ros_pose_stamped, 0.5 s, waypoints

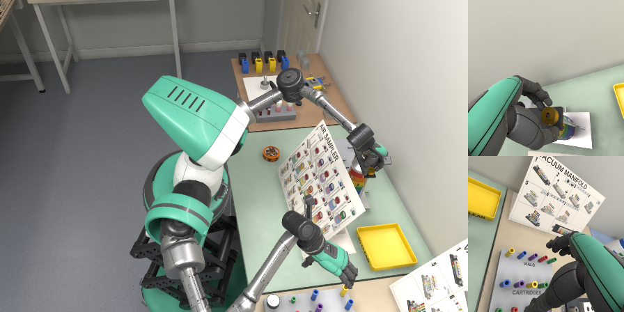R 474 -214 248, 0 0 -100, 100 0 0, 96, tips 15 -12 123, 21 106 124, 4 106 125, -13 107 122, -28 104 102. L 594 216 221, 0 0 -100, -70 -71 0, 35, tips 15 -22 124, 23 -72 126, 6 -71 125, -10 -40 65, -21 -39 59. Base. Camera 336 -745 1188, -16 67 -72, 97 25 2
right_pose: {position: {x: 0.4744, y: -0.2138, z: 0.2480}, orientation: {x: -0.708, y: -0.706, z: 0.001, w: 0.001}}
right_gripper: {position: 0.0960}
right_thumb: {thumb_x: 0.0149, thumb_y: -0.0120, thumb_z: 0.1231}
right_index: {index_x: 0.0211, index_y: 0.1056, index_z: 0.1242}
right_middle: {middle_x: 0.0039, middle_y: 0.1063, middle_z: 0.1253}
right_ring: {ring_x: -0.0125, ring_y: 0.1067, ring_z: 0.1216}
right_little: {little_x: -0.0281, little_y: 0.1044, little_z: 0.1022}
left_pose: {position: {x: 0.5940, y: 0.2156, z: 0.2211}, orientation: {x: 0.926, y: -0.379, z: -0.001, w: 0.002}}
left_gripper: {position: 0.0347}
left_thumb: {thumb_x: 0.0148, thumb_y: -0.0217, thumb_z: 0.1245}
left_index: {index_x: 0.0233, index_y: -0.0717, index_z: 0.1256}
left_middle: {middle_x: 0.0061, middle_y: -0.0712, middle_z: 0.1254}
left_ring: {ring_x: -0.0101, ring_y: -0.0404, ring_z: 0.0655}
left_little: {little_x: -0.0212, little_y: -0.0392, little_z: 0.0592}
base: {forward: 0.0000, left: 0.0000, turn_left: 0.000}

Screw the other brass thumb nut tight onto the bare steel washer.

right_pose: {position: {x: 0.4749, y: -0.2138, z: 0.2478}, orientation: {x: -0.708, y: -0.707, z: 0.001, w: 0.001}}
left_pose: {position: {x: 0.5950, y: 0.2153, z: 0.2212}, orientation: {x: 0.997, y: -0.077, z: -0.003, w: -0.002}}
left_gripper: {position: 0.0345}
left_thumb: {thumb_x: 0.0147, thumb_y: -0.0219, thumb_z: 0.1245}
left_index: {index_x: 0.0232, index_y: -0.0709, index_z: 0.1256}
left_middle: {middle_x: 0.0061, middle_y: -0.0710, middle_z: 0.1253}
left_ring: {ring_x: -0.0101, ring_y: -0.0404, ring_z: 0.0659}
left_little: {little_x: -0.0208, little_y: -0.0393, little_z: 0.0593}
